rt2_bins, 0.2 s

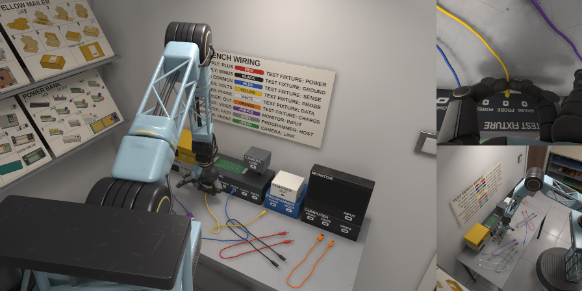R 744 -27 34, 19 -1 -98, 28 96 5, 0, tips 0 -14 158, 30 125 156, 0 7 160, -30 127 155. Base. Camera -403 -237 975, 85 12 -52, 15 -99 2

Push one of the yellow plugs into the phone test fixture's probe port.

0 136 124 129 128 128 128 254 128 128 128 128 128 128 128 128 128 128 128 128 128 128 128
